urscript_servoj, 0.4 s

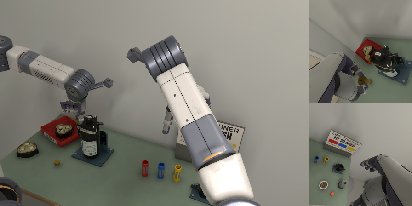R joints 104 53 -69 113 -101 98 -123, 513 -216 474, 0 0 -100, 100 0 0, 96, tips 15 -12 123, 21 106 124, 4 106 125, -13 107 122, -28 104 102. L joints 98 39 -99 114 73 -114 144, 494 215 269, 0 0 -100, -29 -96 0, 7, tips 15 -32 124, 15 -63 125, 7 -45 63, -10 -43 56, -22 -42 51. Torso joints 762. Camera 13 -544 875, 66 55 -52, 67 -74 6
servoj([1.8169, 0.9260, -1.1964, 1.9760, -1.7712, 1.7080, -2.1519]) # right
rq_move(0) # right
set_thumb([0.015, -0.012, 0.123]) # right
set_index([0.021, 0.106, 0.124]) # right
set_middle([0.004, 0.106, 0.125]) # right
set_ring([-0.013, 0.107, 0.122]) # right
set_little([-0.028, 0.104, 0.102]) # right
servoj([1.7098, 0.6765, -1.7277, 1.9892, 1.2790, -1.9982, 2.5118]) # left
rq_move(237) # left
set_thumb([0.015, -0.032, 0.124]) # left
set_index([0.015, -0.063, 0.125]) # left
set_middle([0.007, -0.045, 0.063]) # left
set_ring([-0.010, -0.043, 0.056]) # left
set_little([-0.022, -0.042, 0.051]) # left
set_torso([0.762])

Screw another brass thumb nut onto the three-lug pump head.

servoj([1.8194, 0.9263, -1.1945, 1.9798, -1.7686, 1.7107, -2.1484]) # right
servoj([1.8035, 0.4518, -2.0159, 1.4721, 1.5907, -1.8640, 2.7739]) # left
rq_move(255) # left
set_thumb([0.017, -0.049, 0.118]) # left
set_index([0.018, -0.046, 0.119]) # left
set_ring([-0.010, -0.043, 0.055]) # left
set_little([-0.021, -0.041, 0.051]) # left
